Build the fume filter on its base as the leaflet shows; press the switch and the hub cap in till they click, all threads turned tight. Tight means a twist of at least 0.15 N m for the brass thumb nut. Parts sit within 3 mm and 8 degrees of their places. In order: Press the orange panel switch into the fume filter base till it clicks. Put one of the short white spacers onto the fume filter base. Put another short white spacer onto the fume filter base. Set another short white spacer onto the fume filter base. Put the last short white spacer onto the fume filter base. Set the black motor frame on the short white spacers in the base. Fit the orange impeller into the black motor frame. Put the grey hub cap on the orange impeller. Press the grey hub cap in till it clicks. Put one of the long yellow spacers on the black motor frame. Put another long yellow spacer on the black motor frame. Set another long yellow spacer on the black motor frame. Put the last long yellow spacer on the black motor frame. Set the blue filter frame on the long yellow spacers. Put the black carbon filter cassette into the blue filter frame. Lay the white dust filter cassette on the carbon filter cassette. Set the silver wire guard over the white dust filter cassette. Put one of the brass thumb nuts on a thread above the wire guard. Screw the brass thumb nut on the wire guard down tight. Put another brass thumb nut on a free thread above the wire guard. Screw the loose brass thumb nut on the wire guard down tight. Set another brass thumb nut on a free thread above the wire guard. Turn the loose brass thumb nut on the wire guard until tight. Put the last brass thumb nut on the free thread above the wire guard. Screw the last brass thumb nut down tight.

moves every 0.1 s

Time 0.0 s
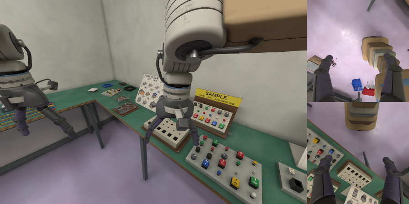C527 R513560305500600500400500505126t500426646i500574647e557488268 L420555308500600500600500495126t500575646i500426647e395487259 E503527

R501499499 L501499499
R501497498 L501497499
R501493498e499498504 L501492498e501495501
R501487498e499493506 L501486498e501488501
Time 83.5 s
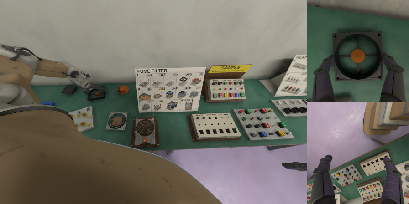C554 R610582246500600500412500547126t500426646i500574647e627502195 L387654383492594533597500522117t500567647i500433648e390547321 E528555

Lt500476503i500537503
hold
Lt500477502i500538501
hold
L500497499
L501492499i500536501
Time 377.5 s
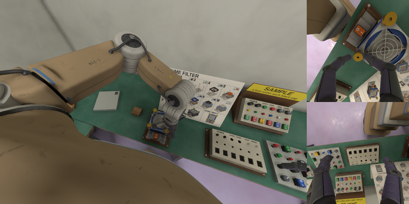C554 R609583246500600500412500547126t500426646i500574647e627504196 L518636298500600500455500589032t500525646i500476647e480542326 E528555

L498499500500437500500
L499498500500436500500e502496499
L498499499499437500500
L498499500500437500500t500496501i500505500e500498500
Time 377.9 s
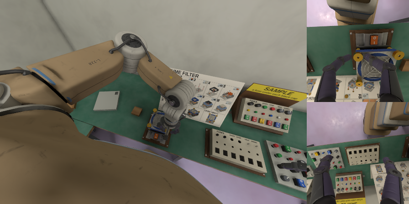C554 R609583246500600500412500547126t500426646i500574647e627504196 L518636298500600500402500521032t500525646i500476647e480542326 E528555

L498499500500437500500e500499500
L499498500500442499500t500495500i500505500
L499499499500461499500t500494500i500505500
Lt500494500i500505500
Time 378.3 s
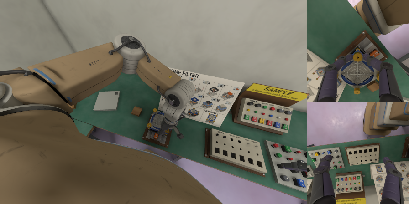C554 R609583246500600500412500547126t500426646i500574647e627504196 L518636298500600500413500450023t500520646i500481647e479544327 E528555

L499499499500498500500t500499499i500502499
Lt500493497i500511496
L499499499500504500500t500486494i500520491
L499499499500525500500t500482492i500525488
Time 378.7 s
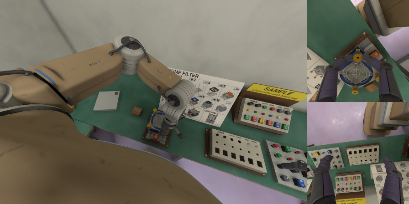C554 R609583246500600500412500547126t500426646i500574647e627504196 L518636298500600500415500447018t500518646i500483646e480544326 E528555

L499499499500548500500i500524489e505488498
L499498500500560500500i500525489
L499498500500563500500t500483493i500524489
L499498499500563500500
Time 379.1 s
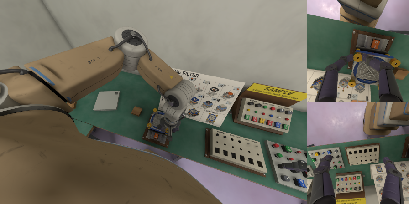C554 R609582246500600500412500547126t500426646i500574647e627503196 L518635298500600500400500510017t500517646i500483646e481539326 E528555

Re500499502 L499498499500563500500e505485496
L499498499500564500500
L499498499500563500500
L499498499500563500500e506486495
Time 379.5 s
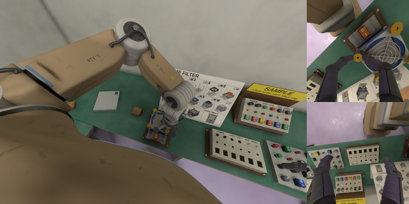C554 R609583246500600500412500547126t500426646i500574647e627503196 L518636298500600500455500589017t500517646i500484646e484533324 E528555

L499498499500563499500
L499498499500564500500e504493496
L499499499500564500500e502498498
L499499499500563500500e501501499
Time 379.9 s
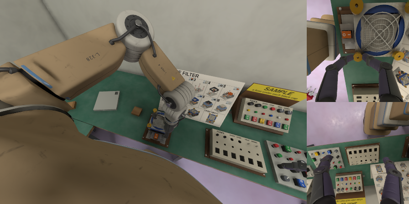C554 R609582246500600500412500547126t500426646i500574647e627503196 L518636298500600500541500591017t500517646i500484646e485530323 E528555

L499498499500563500500e500502500
L499498499500563500500
L499499499500564499500e499500501
L499499499500564499500e499500501
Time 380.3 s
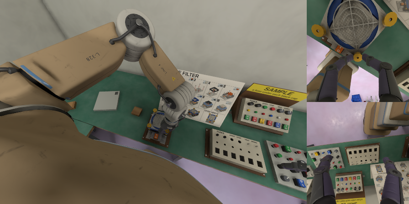C554 R609583246500600500412500547126t500426646i500574647e627503196 L518636298500600500597500524017t500517646i500483646e485530322 E528555

L499498499500563500500e499503501
L499498499500563500500
L499499499500563500500e500502500
L499499499500563500500e499502502
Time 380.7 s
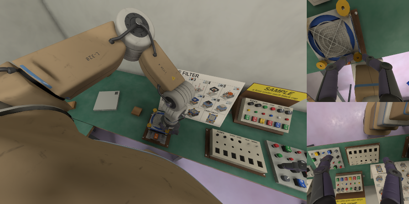C554 R609582245500600500412500547126t500426646i500574647e627503196 L518636298500600500579500439017t500517646i500483646e485529322 E528555

L498499499500562500500e500502500
L498499499500563499500e498502502
L498498499500563499500t500487495i500519493
L499499499500563500500t500496498i500507498
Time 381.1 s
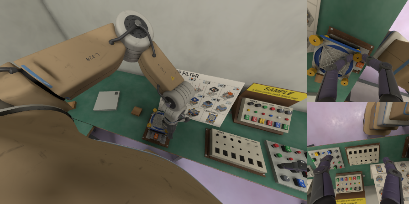C554 R609583246500600500412500547126t500426646i500574647e627503196 L518636298501600500503500400017t500517646i500483646e485530323 E528555

L499499499501559500500t500501500i500499500
L499499500500539500500t500503500i500497500
L498499500500515500500t500505500i500496500
Lt500506500i500495500
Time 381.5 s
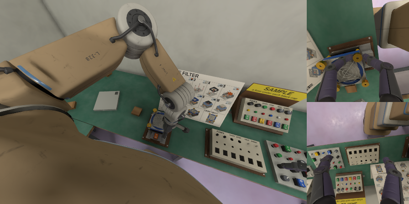C554 R609583246500600500412500547126t500426646i500574647e627503196 L518636298500600500448500414024t500520646i500479647e487527321 E528555

Li500496500
L499498500500496500500i500498500
L499498500500475500500
L499499500500452500500
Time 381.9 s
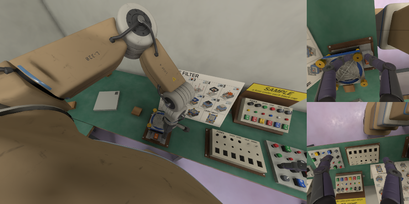C554 R609583246500600500412500547126t500426646i500574647e627503196 L518636298500600500460500408032t500524646i500476647e486527321 E528555

L499499500500439499500
L498499499500438499500
L498498499500437500500
L498498499500437500500
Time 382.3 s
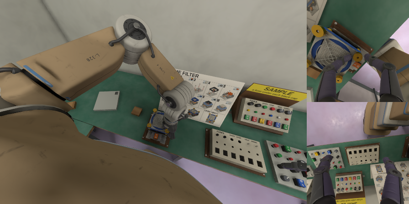C554 R609583246500600500412500547126t500426646i500574647e627503196 L518636298500600500544500410032t500524646i500476647e484533324 E528555

L499499500500437500500
L499500499500436500500
L499499500500436500500
L498499500500436500500
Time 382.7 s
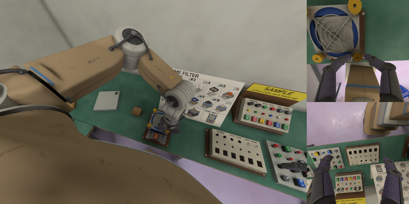C554 R609583246500600500412500547126t500426646i500574647e627503196 L518636298500600500598500479032t500524646i500476647e481539326 E528555

L498499499500436500500
L499499499500437500500e501503499
L499499499500436500500
L499498500500437500500e502498499
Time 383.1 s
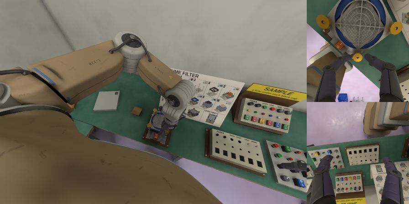C554 R609583246500600500412500547126t500426646i500574647e627503196 L518636298500600500584500554032t500524646i500476647e480542326 E528555

L498499499500437500500
L498499500500437500500e502498499
L498499499500437500500e500499500
L499498500500438500500e502496499
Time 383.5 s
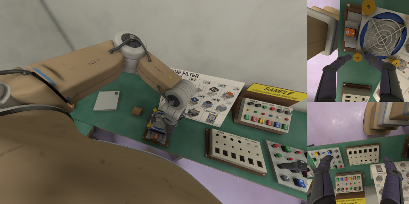C554 R609583246500600500412500547126t500426646i500574647e627503196 L518636298500600500499500600032t500524646i500476647e480542326 E528555

L499499499500437499500
L499499500500437499500e500500500
L498499499500436500500e500500500
L499498500500437500500e502497499
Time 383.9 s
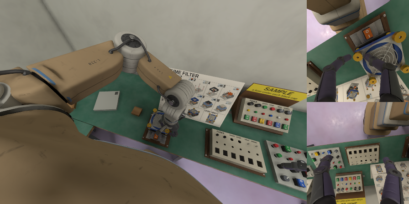C554 R609583246500600500412500547126t500426646i500574647e627503196 L518636299501600500429500570032t500524646i500476647e480542326 E528555

L499499499499437500500e500501500
L498499500500437500500t500496500i500505500e500500500
L498499499500436500500e500500500
L498499499500440500500t500496500i500505500
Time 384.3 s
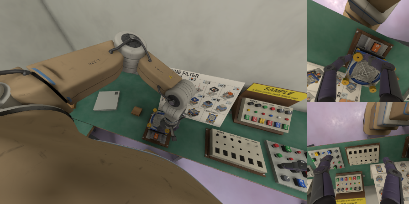C554 R609582246500600500412500547126t500426646i500574647e627503196 L518636298500600500403500477026t500522646i500479647e480542326 E528555

L499499499500462499500t500496500i500505500
Lt500496500i500505500
L499498500500497500500t500501500i500501499
Lt500494498i500510496
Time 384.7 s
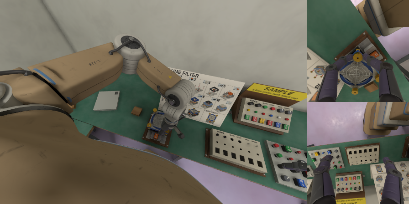C554 R609582246500600500412500547126t500426646i500574647e627503196 L518635298500600500416500446022t500520646i500481647e480543327 E528555

Lt500487495i500519492
L498499500500505500500t500482493i500525489
L498499500500525499500e501493500
L498499499500548499500t500483493i500525489
